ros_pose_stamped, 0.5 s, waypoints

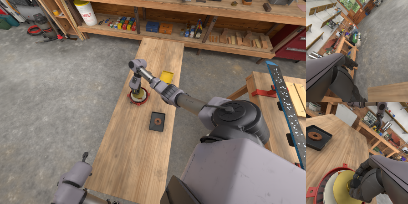R 540 -341 96, 1 0 -100, -10 100 0, 24, tips 15 28 125, 22 67 126, 5 67 125, -11 40 66, -27 38 59. L 451 295 159, -10 21 -97, -69 -72 -9, 96, tips 15 12 123, 26 -105 124, 5 -106 125, -16 -106 122, -40 -102 103. Base. Camera 193 -50 831, 23 -34 -91, -83 -55 0
right_pose: {position: {x: 0.5398, y: -0.3413, z: 0.0961}, orientation: {x: -0.048, y: 0.999, z: 0.001, w: 0.004}}
right_gripper: {position: 0.0241}
right_thumb: {thumb_x: 0.0152, thumb_y: 0.0276, thumb_z: 0.1247}
right_index: {index_x: 0.0222, index_y: 0.0668, index_z: 0.1255}
right_middle: {middle_x: 0.0050, middle_y: 0.0666, middle_z: 0.1255}
right_ring: {ring_x: -0.0113, ring_y: 0.0399, ring_z: 0.0658}
right_little: {little_x: -0.0271, little_y: 0.0376, little_z: 0.0593}
left_pose: {position: {x: 0.4512, y: 0.2952, z: 0.1595}, orientation: {x: -0.923, y: 0.367, z: 0.084, w: 0.082}}
left_gripper: {position: 0.0960}
left_thumb: {thumb_x: 0.0150, thumb_y: 0.0120, thumb_z: 0.1231}
left_index: {index_x: 0.0259, index_y: -0.1054, index_z: 0.1244}
left_middle: {middle_x: 0.0050, middle_y: -0.1062, middle_z: 0.1253}
left_ring: {ring_x: -0.0161, ring_y: -0.1063, ring_z: 0.1217}
left_little: {little_x: -0.0397, little_y: -0.1020, little_z: 0.1032}
base: {forward: 0.0000, left: 0.0000, turn_left: 0.000}

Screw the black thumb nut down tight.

right_pose: {position: {x: 0.5392, y: -0.3404, z: 0.0953}, orientation: {x: 0.332, y: 0.943, z: 0.001, w: -0.001}}
right_gripper: {position: 0.0050}
right_thumb: {thumb_x: 0.0175, thumb_y: 0.0518, thumb_z: 0.1167}
right_index: {index_x: 0.0212, index_y: 0.0534, index_z: 0.1215}
right_middle: {middle_x: 0.0050, middle_y: 0.0551, middle_z: 0.1202}
right_ring: {ring_x: -0.0113, ring_y: 0.0398, ring_z: 0.0617}
right_little: {little_x: -0.0271, little_y: 0.0377, little_z: 0.0563}
left_pose: {position: {x: 0.4511, y: 0.2951, z: 0.1590}, orientation: {x: -0.923, y: 0.367, z: 0.086, w: 0.082}}
left_thumb: {thumb_x: 0.0150, thumb_y: 0.0119, thumb_z: 0.1231}
base: {forward: 0.0001, left: -0.0002, turn_left: 0.000}
